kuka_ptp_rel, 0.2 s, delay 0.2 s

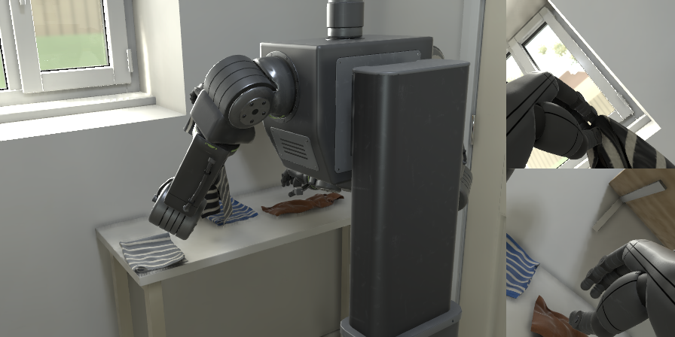R joints -6 28 -24 110 -39 -38 66, 513 -208 911, 61 -4 -79, 79 -6 62, 24, tips 13 21 105, 18 57 106, 3 57 105, -11 58 102, -23 60 92. L joints 31 13 -46 117 -36 -59 53, 577 12 1177, 86 -9 -51, -50 5 -86, 0, tips 13 -37 103, 17 -49 105, 3 -48 106, -11 -42 102, -23 -44 92. Torso joints 825. Base. Camera -694 675 1420, 81 -51 -29, -54 -84 -3

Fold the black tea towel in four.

R: GRIP(23.5)
L: PTP_REL {A1 1.74, A2 -0.02, A3 0.92, A4 -4.25, A5 1.10, A6 1.21, A7 0.50}
L: GRIP(0.3)
